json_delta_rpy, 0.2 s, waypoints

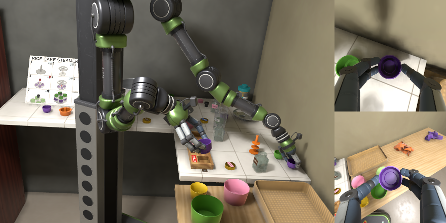R 473 -324 1245, 76 2 -65, 2 -100 0, 41, tips 0 -29 145, 12 29 147, -12 29 146. L 772 267 938, 39 38 -84, 67 -74 -2, 44, tips 0 31 145, 12 -30 147, -12 -30 146. Base. Camera 674 -1130 1708, -34 85 -41, 91 40 8

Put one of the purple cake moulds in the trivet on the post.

{"right": {"position": {"x": -0.3, "y": 0.1, "z": 0.2}, "rotation": {"roll": 0.0, "pitch": 0.1, "yaw": 0.0}, "grip": 0.21, "thumb": {"thumb_x": 0.0, "thumb_y": 9.1, "thumb_z": -2.7}, "index": {"index_x": 0.0, "index_y": -7.9, "index_z": -1.5}, "middle": {"middle_x": 0.0, "middle_y": -6.7, "middle_z": -1.4}}, "left": {"position": {"x": -30.5, "y": -31.3, "z": 140.0}, "rotation": {"roll": 0.0, "pitch": -0.1, "yaw": -21.8}, "grip": 0.21, "thumb": {"thumb_x": 0.0, "thumb_y": -12.0, "thumb_z": -3.2}, "index": {"index_x": 0.0, "index_y": 9.5, "index_z": -2.1}, "middle": {"middle_x": 0.0, "middle_y": 8.8, "middle_z": -2.1}}, "base": {"forward": 0.1, "left": -0.2, "turn_left": 0.0}}
